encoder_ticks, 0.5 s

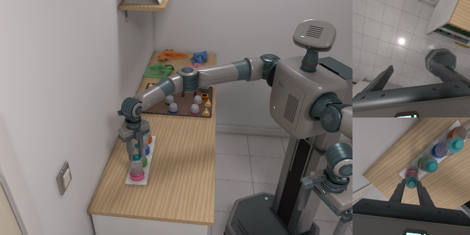R joints 89 8 -88 39 -93 90 -73, 809 -115 140, 1 0 -100, -97 -26 -1, 39. L joints 10 104 1 115 108 -94 24, 405 547 292, 0 0 -100, 0 -100 0, 128. Torso joints 741. Base. Camera 1032 979 1111, -29 -77 -57, -94 35 1
3060,2137,1050,2497,995,3071,1213,39,2166,3235,2058,3354,3273,976,2323,128,741,0,0,2048

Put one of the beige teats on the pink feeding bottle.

3078,2241,1057,2697,1007,3100,1309,53,2166,3236,2059,3355,3273,976,2325,128,742,0,0,2048
